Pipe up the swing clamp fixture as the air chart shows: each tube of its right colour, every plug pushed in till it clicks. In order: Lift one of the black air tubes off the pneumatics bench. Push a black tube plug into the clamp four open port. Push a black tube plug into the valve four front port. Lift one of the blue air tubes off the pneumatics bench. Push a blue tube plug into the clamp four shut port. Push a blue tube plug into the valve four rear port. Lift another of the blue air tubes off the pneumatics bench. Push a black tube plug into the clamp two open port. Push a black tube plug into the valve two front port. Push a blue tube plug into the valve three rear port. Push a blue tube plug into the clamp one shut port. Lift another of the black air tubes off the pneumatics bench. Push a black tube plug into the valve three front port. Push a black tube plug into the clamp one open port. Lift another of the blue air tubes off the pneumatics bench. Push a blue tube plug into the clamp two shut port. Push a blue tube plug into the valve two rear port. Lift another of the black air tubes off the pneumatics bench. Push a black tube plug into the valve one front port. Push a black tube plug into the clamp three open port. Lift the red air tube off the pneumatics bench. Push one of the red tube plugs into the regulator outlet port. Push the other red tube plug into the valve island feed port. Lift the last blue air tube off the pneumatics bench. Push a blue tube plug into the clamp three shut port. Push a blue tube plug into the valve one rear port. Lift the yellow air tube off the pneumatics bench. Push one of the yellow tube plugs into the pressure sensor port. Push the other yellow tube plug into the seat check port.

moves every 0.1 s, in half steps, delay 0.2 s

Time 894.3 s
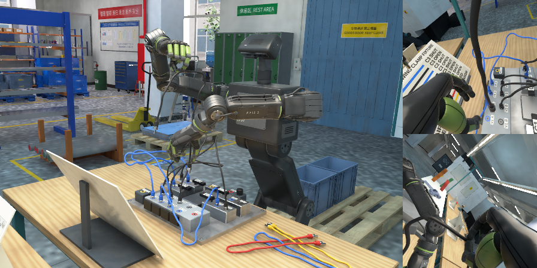C513 R485518546518579442555443439000t517534607i519549608m506545563r490543556l478542551e464534650 L489589546505596527598500481035t515478624i523428625m507428625r490460566l478461560e584542538

hold
hold
hold
hold
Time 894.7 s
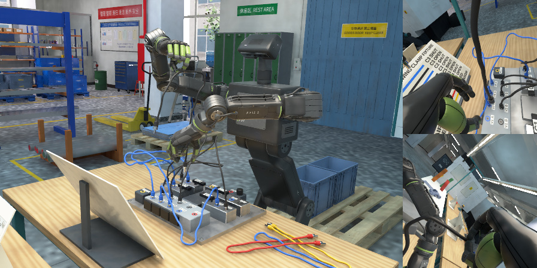C513 R485518546518579442555443439000t517534607i519549608m506545563r490543556l478542551e464534650 L489589546505596527598500481035t515478624i523428625m507428625r490460566l478461560e584542538

hold
hold
hold
hold
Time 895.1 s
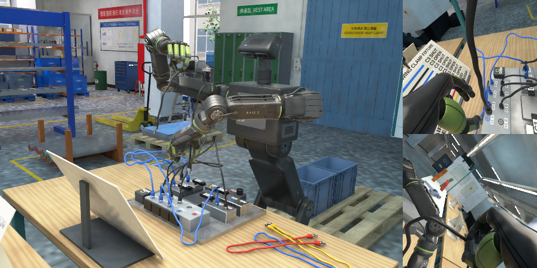C513 R485518546518579442555443439000t517534607i519549608m506545563r490543556l478542551e464534650 L489589546505596527598500481035t515478624i523428625m507428625r490460566l478461560e584542538

hold
hold
hold
hold
